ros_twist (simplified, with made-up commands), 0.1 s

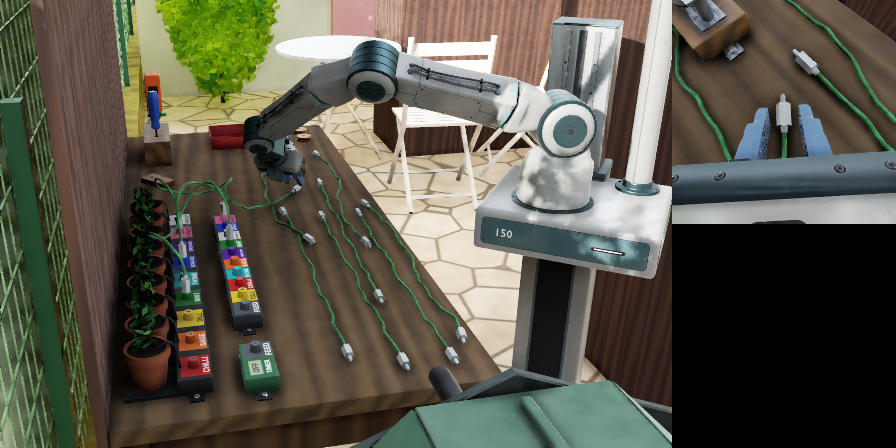R 5 -636 39, -71 -2 -71, -3 100 0, 29. Base. Camera 1598 256 699, -83 -40 -39, -44 90 0

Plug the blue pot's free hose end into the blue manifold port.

twist: {linear: {x: -0.032, y: -0.003, z: -0.063}, angular: {x: 0.00, y: 0.00, z: 0.00}}
gripper: {position: 0.029}
cmd_vel: {linear: {x: 0.000, y: 0.000}, angular: {z: 0.00}}
